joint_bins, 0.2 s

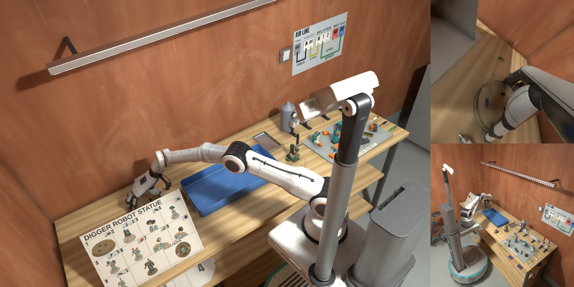R joints -27 71 45 26 48 -86, 751 467 24, 8 -1 -100, 27 96 1, 136, tips 21 -15 176, 30 148 177, 6 146 178, -17 139 172, -39 138 150. Torso joints 557. Base. Camera -339 650 1251, 66 -37 -65, -58 -81 -12

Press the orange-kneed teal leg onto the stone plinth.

127 127 129 127 127 131 237 131 106 126 129 140 125 127 136 128 128 130 127 128 128 128 128 128 128 128
